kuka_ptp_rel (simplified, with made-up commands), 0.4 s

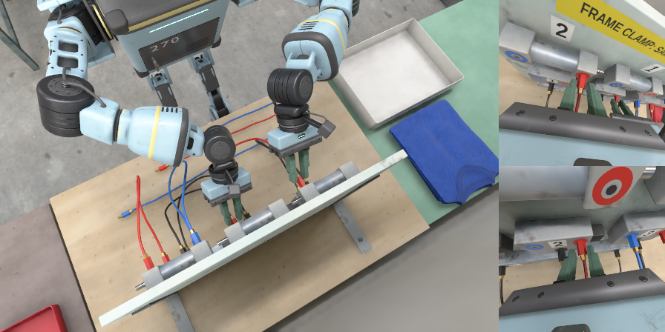R joints 136 14 -119 83 -109 66 -111, 676 -109 1071, 67 -19 -72, 1 -97 26, 21. L joints 133 22 -96 81 -105 65 -110, 673 66 1177, 68 -16 -72, -1 -98 21, 21. Torso joints 446. Base. Camera 783 -145 1853, -26 17 -95, 47 88 3

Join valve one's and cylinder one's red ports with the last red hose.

R: PTP_REL {A1 5.07, A2 3.48, A3 1.27, A4 13.51, A5 0.04, A6 5.20, A7 7.25}
L: PTP_REL {A1 2.67, A2 3.57, A3 0.91, A4 9.23, A5 0.01, A6 3.46, A7 5.10}
